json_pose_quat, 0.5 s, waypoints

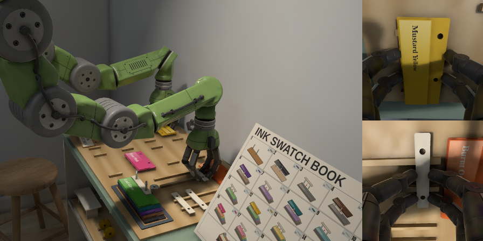R 579 -80 763, 0 0 -100, 100 0 0, 12, tips 19 -13 146, 18 14 146, -18 14 145, -18 -14 146. L 625 274 764, -1 0 -100, -100 -1 1, 53, tips 18 34 146, 18 -35 146, -18 -34 146, -18 34 146. Base. Camera -12 -978 1368, 46 80 -38, 88 -48 5
{"right": {"position": [0.579, -0.080, 0.763], "rotation": [0.000, -0.707, -0.708, 0.001], "gripper": 0.012, "thumb": [0.019, -0.013, 0.146], "index": [0.018, 0.014, 0.146], "middle": [-0.018, 0.014, 0.145], "ring": [-0.018, -0.014, 0.146]}, "left": {"position": [0.625, 0.274, 0.764], "rotation": [0.001, 0.712, -0.702, -0.003], "gripper": 0.053, "thumb": [0.018, 0.034, 0.146], "index": [0.018, -0.035, 0.146], "middle": [-0.018, -0.034, 0.146], "ring": [-0.018, 0.034, 0.146]}, "base": [0.000, 0.000, 0.000]}

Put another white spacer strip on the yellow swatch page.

{"right": {"position": [0.575, -0.085, 0.778], "gripper": 0.000, "thumb": [0.019, 0.012, 0.132], "index": [0.018, -0.021, 0.124], "middle": [-0.018, -0.021, 0.124], "ring": [-0.018, 0.022, 0.124]}, "left": {"position": [0.621, 0.268, 0.779], "rotation": [-0.001, 0.712, -0.702, 0.002], "gripper": 0.038, "thumb": [0.018, 0.019, 0.144], "index": [0.018, -0.013, 0.142], "middle": [-0.018, -0.015, 0.142], "ring": [-0.018, 0.014, 0.142]}}
